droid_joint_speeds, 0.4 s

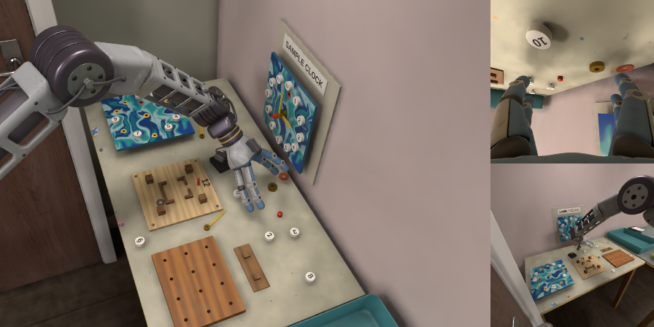R joints -18 55 79 -64 49 23, 1037 61 850, 43 -58 -70, 78 63 -5, 126, tips 18 -74 147, 18 74 147, -18 73 147, -18 -74 147. Torso joints 371. Base. Camera 630 -572 1723, 32 60 -73, 91 -40 7

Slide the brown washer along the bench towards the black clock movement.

[0.00, 0.02, -0.03, 0.01, 0.00, -0.02, 0.00, 0.000, 0.000, 0.000, 0.000, 0.000, 0.000, 0.000, 0.000, 0.000, 0.000, 0.000, 0.000, 0.000, 0.000, 0.000, 0.000]
